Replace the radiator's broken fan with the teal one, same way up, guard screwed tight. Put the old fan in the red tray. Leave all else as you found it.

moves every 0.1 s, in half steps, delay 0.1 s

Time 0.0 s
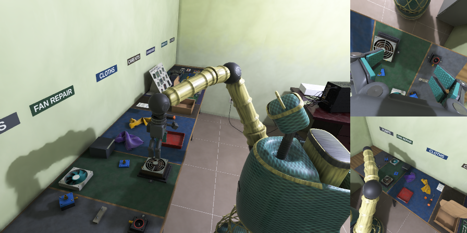C529 R491641435500600500483501401112e580569515

hold
R500498500
R500494500e500494500
R500486500e500486500
R501480498e500478500
R501474498e500472500
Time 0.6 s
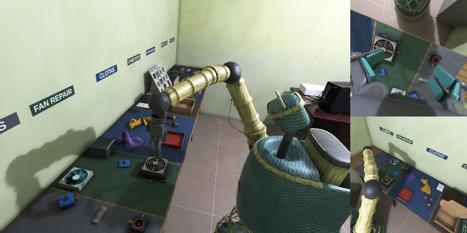C529 R491639435500600500483500401112e580568515

R500468500e500466500
R500462500e500462500
R500456500e500460500
R500450500e503458499
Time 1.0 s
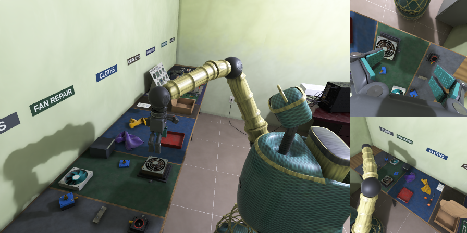C529 R491633435500600500483500401112e580561515

R500450500e503458499
R501456498e500458500
R501458498e500458500
R500460500e500458500
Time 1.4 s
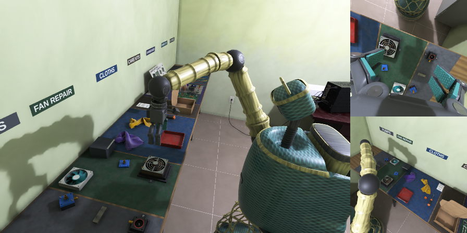C529 R491622435500600500483500401112e580552514

R500460500e500458500
R500458500e500458500
R500458500e500458500
R500456500e500458500
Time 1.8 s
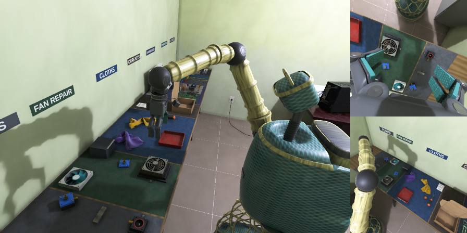C529 R491613435500600500483500401112e580543514

R500458500e500458500
R501458498e500458500
R501458498e500458500
R500460500e500458500
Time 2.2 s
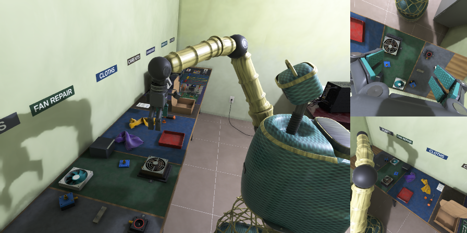C529 R491604435500600500483500401112e580534514

R500458500e500458500
R500456500e500458500
R500458500e500458500
R500460500e500458500
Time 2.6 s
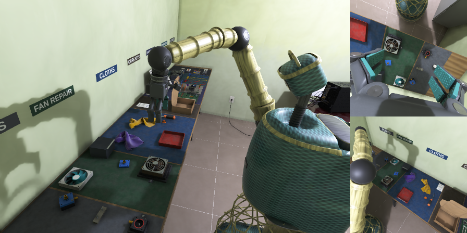C529 R491595435500600500483500401112e580525514

R501456498e500458500
R501456498e500458500
R502460501e500458500
R500462500e500458500
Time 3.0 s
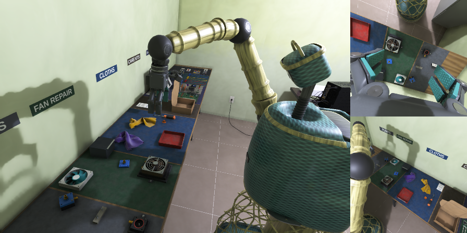C529 R491586435500600500483500401112e580516514

R500458500e500458500
R500458500e500458500
R501456498e500458500
R501458498e500458500
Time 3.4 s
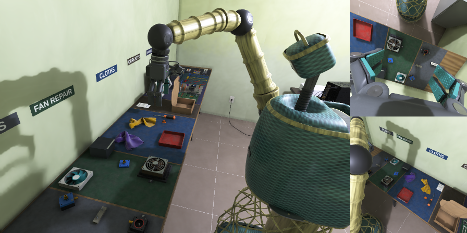C529 R491577435500600500483500401112e580507514

R500458500e500458500
R500458500e500458500
R500458500e500458500
R500458500e500458500
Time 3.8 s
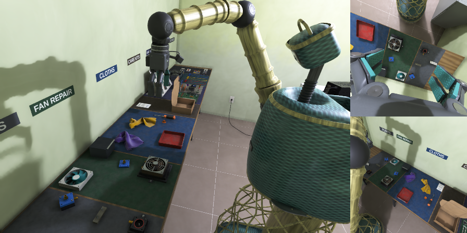C529 R491568435500600500483501401112e580498514

R501458498e500458500
R501456498e500458500
R500460500e500458500
R500460500e500458500
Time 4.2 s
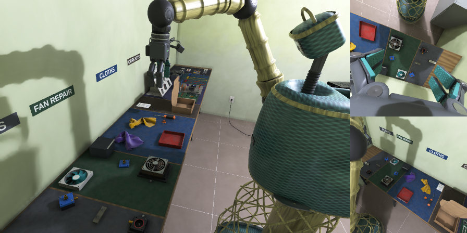C529 R491559435500600500483500401112e580489514

R500458500e500458500
R500458500e500458500
R500458500e500458500
R501462498e499460502
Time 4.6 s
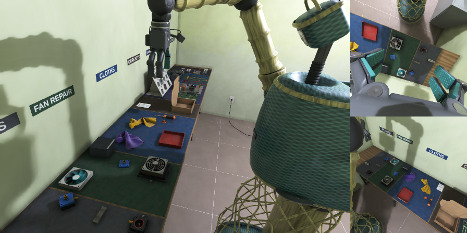C529 R491550435500600500483500401112e580480514

R501466498e497460501
R500474500e497464501
R500480500e499474502
R500486500e500488500
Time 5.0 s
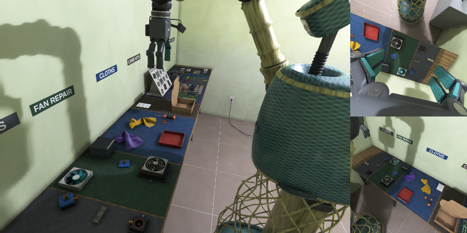C529 R491543435500600500483501401112e580471515

Re502496501
hold
hold
R502508514500492500460
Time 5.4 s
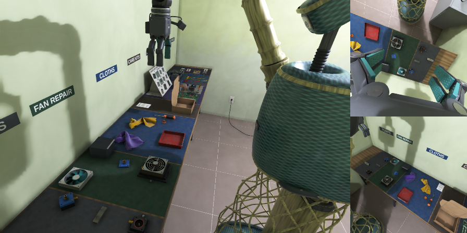C529 R491541435500600500483500401112e580469515

R503520535502482501460
R504538566503470499460
R504552593504458497460e492526590
R505562609504450497474e491536607
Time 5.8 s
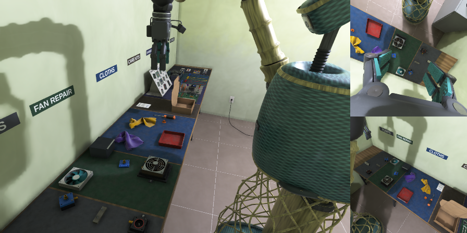C529 R491546442500600502496502400075e580471521

R505564614504446497500e494540608
R507566614504444497500e500542606
R508564613504444497500e502546601
R508566613506446496500e504550597
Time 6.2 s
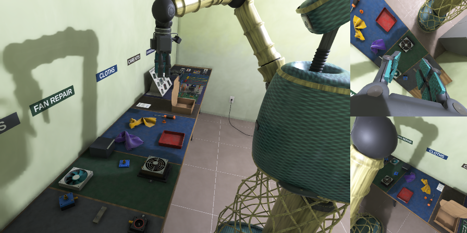C529 R492559466501600504535503406050e578479545

R507566614506446496500e505556596
R505566614504446495500e508558593
R506566612504446495500e513558588
R506566612505446494500e517560584
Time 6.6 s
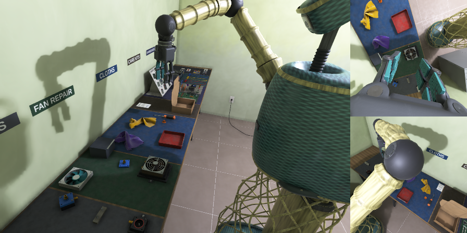C529 R493574491502600507569504428050e580491566

R508566613505446494500e521562581
R506566612503446493500e523562578
R505564614503444493500e527562573
R508566613503446493500e530562568
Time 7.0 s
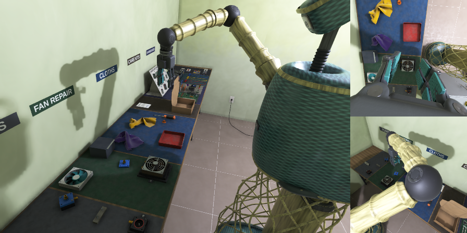C529 R495588515503599510592502461050e584505584

R508566613505446494500e531562564
R506566612505446494500e533562560
R506566612504446491500e534560554
R506566612503446490500e534558550
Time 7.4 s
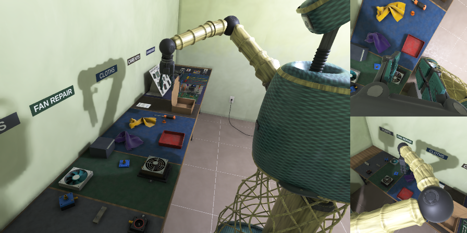C529 R496603539503599514600497501050e591518599

R506564612504446491500e535556546
R506566612504446491500e535554542
R506566612504446491500e535552537
R506564612503446490500e533548534
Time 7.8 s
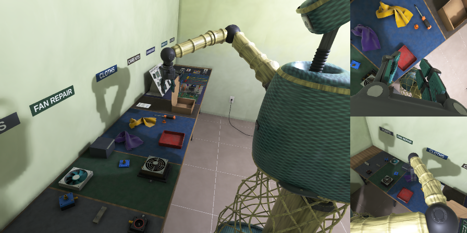C529 R497617564504599517591489541050e598531609

R505566614503446490500e530548530
R506564612503446488500e528542525
R506566612503446488500e525540521
R504562611503446488500e520538519
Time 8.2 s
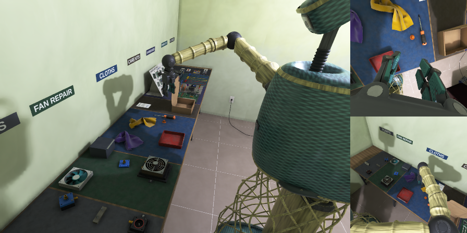C529 R499632589505598519566482573050e605542616

R506566607503448488500e516538517
R504570597504456491500
R505574582503464493500
R505580563502476496500
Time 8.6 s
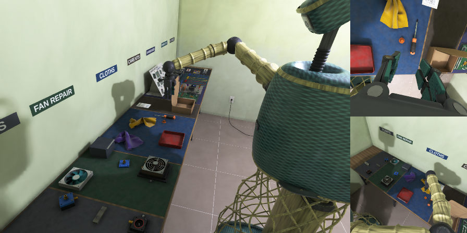C529 R500647612506597523534477591050e608550619

R503582544501486498500e489534504
R502580528e484532501
R500570518e482528500
R500548509
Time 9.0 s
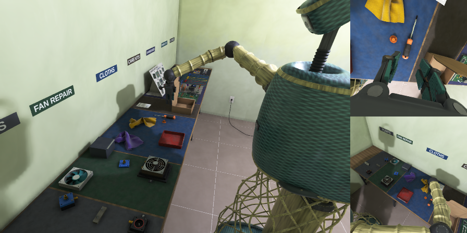C529 R501665623506597524521476595050e606557620

R502528505
R502510501
R501502498
hold
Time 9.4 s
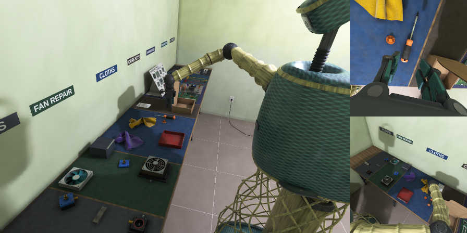C529 R501672625505597524521476595050e604559620

hold
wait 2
R500496496
hold
hold
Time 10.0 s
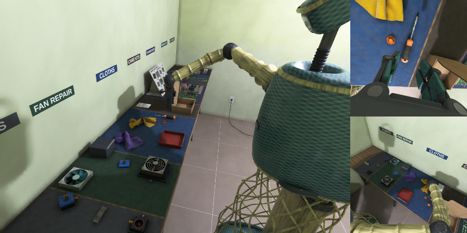C529 R501672624505597524522476595050e604559620

hold
R502508501
R502522505496500500500
R505546509490500502500
R506564514489502504500
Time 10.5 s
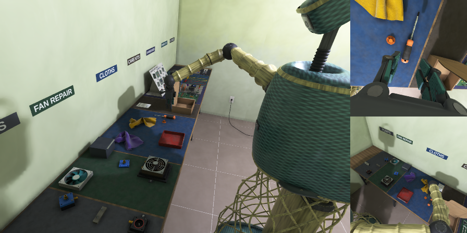C529 R501674625505597523522477595050e604560620

R509576518487502505500e502538505
R509578518487500505500e502542505
R508572515489500504500e496540503
R504560511494500504500
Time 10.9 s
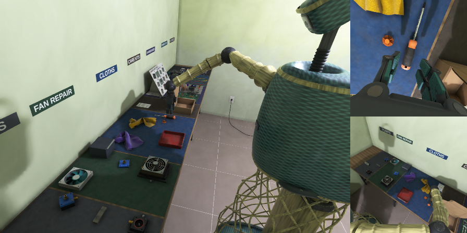C529 R503690628503599513523486596050e603568620

R502552505497500501500
R502540501
R502528501
R502516501
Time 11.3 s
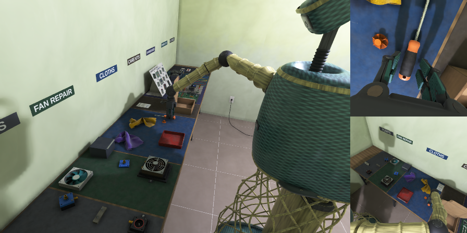C529 R503702630503599510523490597050e599573620

hold
R501500498
R499498497500500500460
R499498497500500500460
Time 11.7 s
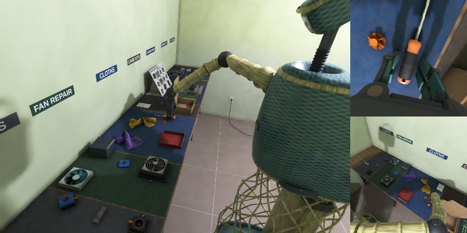C529 R504705631502599510523490597050e598574619

R499498497500500500460
R501498498500500500468
hold
hold
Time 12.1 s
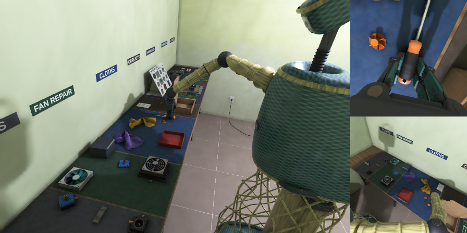C529 R504705630502599510523490597031e598574619

R501488498
R499476497
R499454493e523484507
R502438487499500502500
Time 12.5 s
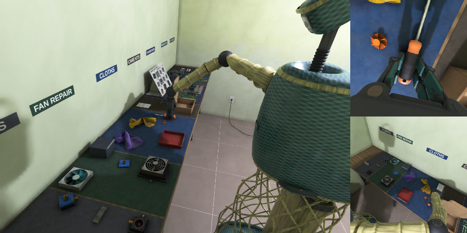C529 R503701630502599510523490597031e599573620

R502426477496500503500
R504426464492500503500
R506430456488500501500
R506440456488500501500e538490509
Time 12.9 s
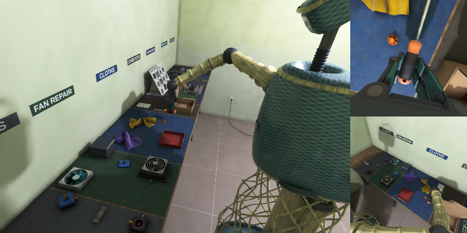C529 R504686625500600506523494597031e607567622

R504456464491500500500
R502472477493500501500
hold
R500496496
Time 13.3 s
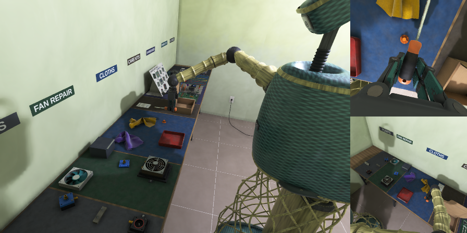C529 R505678619500600500523500597031e612566623

hold
hold
B500500502
B500500507
B500500514
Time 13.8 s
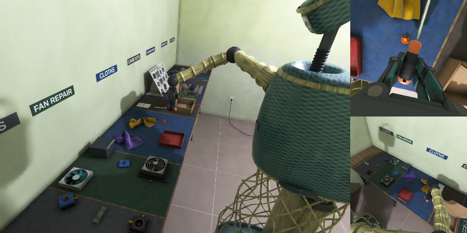C529 R504678618500600500523500597031e612566623

B500500521
R498498495 B500500528
B500500536
R498496495 B500500543
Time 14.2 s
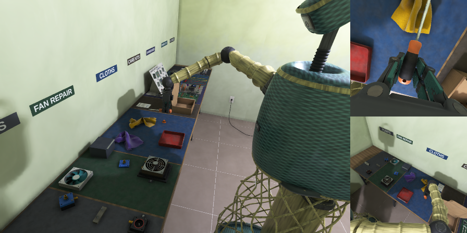C529 R492678607500600500516500599031e602566621

B500500549
R498498495 B500500554
B500500560
B500500565
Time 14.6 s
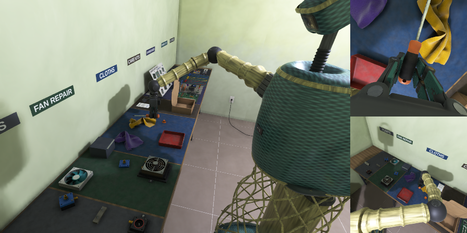C529 R468678581500600500501500600031e576565611

R499496493 B500500571
B500500574
B500500577
B500500581
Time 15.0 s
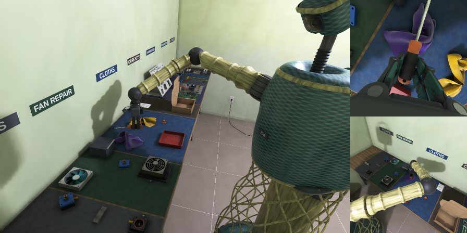C529 R443678538500600500479500598031e542565591

B500500582
B500500584
B500500585
B500500586
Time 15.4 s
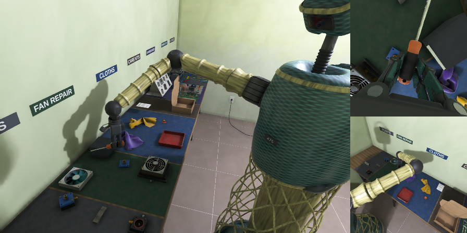C529 R425678483500600500456500590031e509565560

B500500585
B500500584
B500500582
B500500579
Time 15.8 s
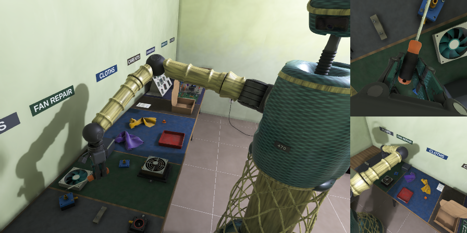C529 R422678424500600500435500576031e483565519

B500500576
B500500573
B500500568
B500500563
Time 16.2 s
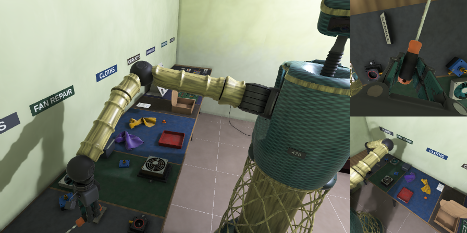C529 R432678373500600500419500559031e470565479

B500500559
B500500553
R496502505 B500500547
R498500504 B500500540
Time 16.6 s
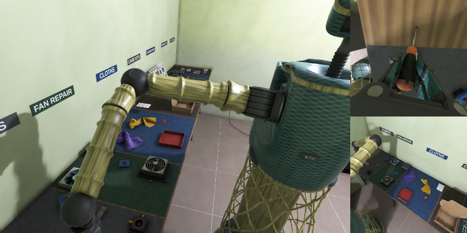C529 R446678337500600500411500545030e466565446

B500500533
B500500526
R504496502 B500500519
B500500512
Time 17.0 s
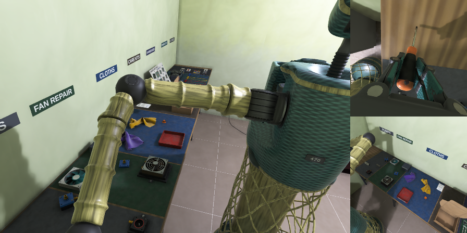C529 R456678318500600500407500536030e466565427

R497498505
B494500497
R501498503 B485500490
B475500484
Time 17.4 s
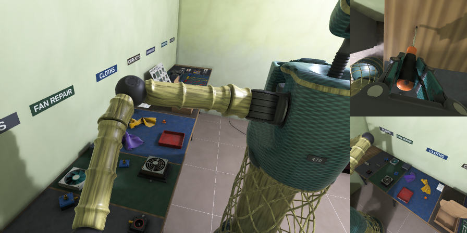C529 R457679318500600500407500536030e467566425

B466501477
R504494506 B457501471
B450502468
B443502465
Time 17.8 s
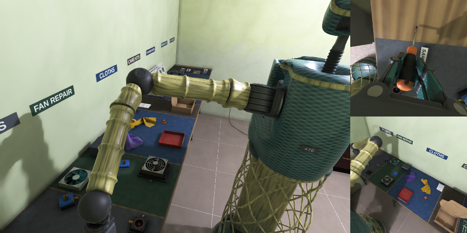C529 R454678348500600500409500542030e471566450

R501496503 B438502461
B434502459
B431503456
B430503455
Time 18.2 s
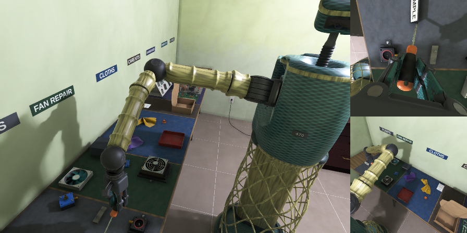C529 R455678398501600497414502552031e482566497

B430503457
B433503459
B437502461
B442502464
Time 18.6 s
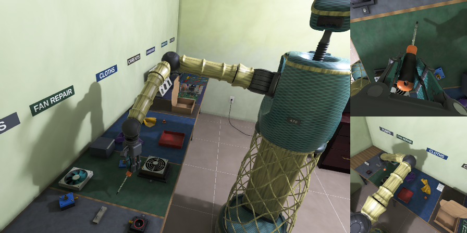C529 R460678453500600499423500564031e501566545

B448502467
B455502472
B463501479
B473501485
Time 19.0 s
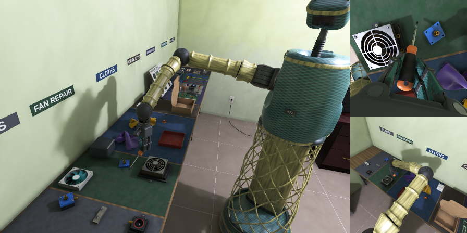C529 R469678491500600499429501571031e521565581

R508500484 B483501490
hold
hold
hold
